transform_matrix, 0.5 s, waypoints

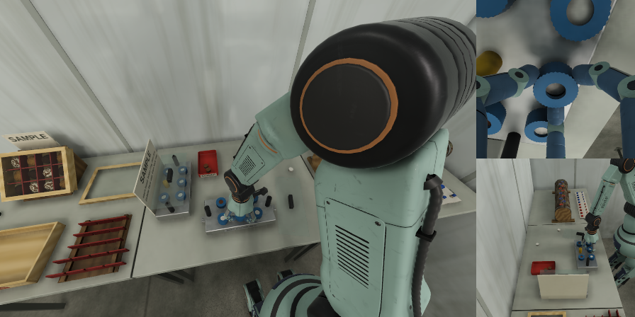R 297 115 889, -1 0 -100, -94 35 1, 36, tips 0 -25 146, 22 13 146, -23 13 146. Base. Camera 48 190 1519, 63 -17 -75, -25 -97 0
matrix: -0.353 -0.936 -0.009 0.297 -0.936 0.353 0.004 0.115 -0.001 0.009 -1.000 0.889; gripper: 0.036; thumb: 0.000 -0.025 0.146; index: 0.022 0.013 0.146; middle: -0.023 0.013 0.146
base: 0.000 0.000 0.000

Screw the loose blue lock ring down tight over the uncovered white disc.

matrix: -0.969 -0.247 -0.012 0.297 -0.248 0.969 0.015 0.115 0.008 0.017 -1.000 0.888; gripper: 0.023; thumb: 0.000 -0.027 0.146; index: 0.023 0.013 0.146
